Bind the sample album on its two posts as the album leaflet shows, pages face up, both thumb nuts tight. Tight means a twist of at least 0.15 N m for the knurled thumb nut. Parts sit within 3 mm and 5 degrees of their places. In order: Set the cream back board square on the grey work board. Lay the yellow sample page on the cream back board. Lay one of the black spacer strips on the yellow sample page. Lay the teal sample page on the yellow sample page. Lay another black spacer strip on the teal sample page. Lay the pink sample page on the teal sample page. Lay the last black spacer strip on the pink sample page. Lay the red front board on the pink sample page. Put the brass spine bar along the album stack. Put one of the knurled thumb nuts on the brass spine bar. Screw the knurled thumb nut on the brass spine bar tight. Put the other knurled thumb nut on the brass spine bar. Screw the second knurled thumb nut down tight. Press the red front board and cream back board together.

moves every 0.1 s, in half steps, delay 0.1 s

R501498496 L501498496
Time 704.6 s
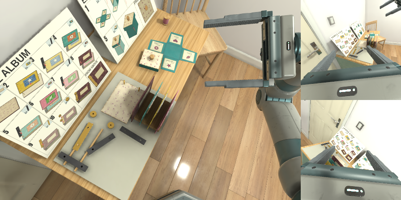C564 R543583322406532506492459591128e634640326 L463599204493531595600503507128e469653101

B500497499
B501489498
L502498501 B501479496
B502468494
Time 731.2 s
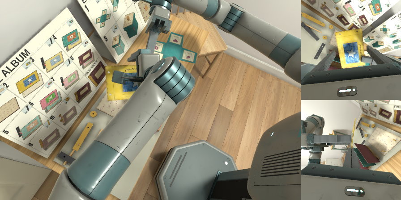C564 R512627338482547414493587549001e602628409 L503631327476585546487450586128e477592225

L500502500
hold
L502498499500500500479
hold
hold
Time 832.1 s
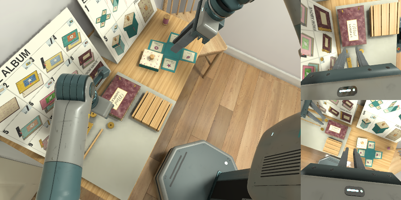C564 R535618356467594511525497597020e609565415 L475665312509598520591500459038e478611215

L447510423502498499500
L458516436502498499500
L474520459
L487520480
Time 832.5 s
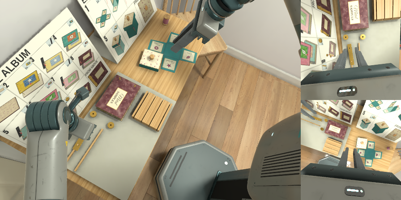C564 R535618356467594511525497597020e609565415 L465667298510597522592500460034e478612201

L496512493
hold
R502498499
hold
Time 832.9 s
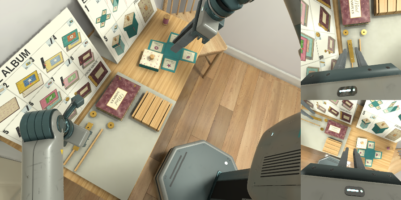C564 R535618356467594511525497597020e609565415 L463669295510597522592500461034e479613199

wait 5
R502498501
hold
hold
L502498499499506502540
L501498498498516501540
L501496498497526503540
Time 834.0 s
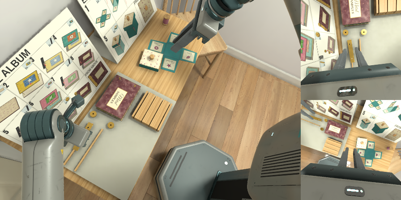C564 R535618356467594511525497597020e609565415 L463669295510597522592500460048e479613199

L498496499496534505540
L498496499496538505535
L499496498495542505500
L501494498495542505500
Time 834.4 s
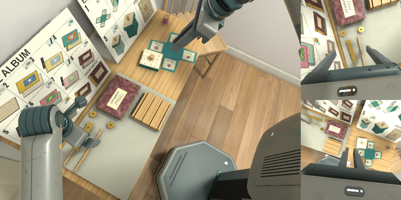C564 R535618356467594511525497597020e609565415 L462669295511598518582501443124e478612202

L499496498495542505500
L499496498497540503500
L498496499497540503500
L498494499497540503500
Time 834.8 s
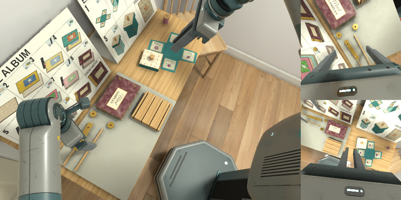C564 R535618356467594511525497597020e609565415 L462669295513598512565501424124e478611206

L498494499496542501500
L499496498496542501500
L501496498496542501500
L501496498496540501500
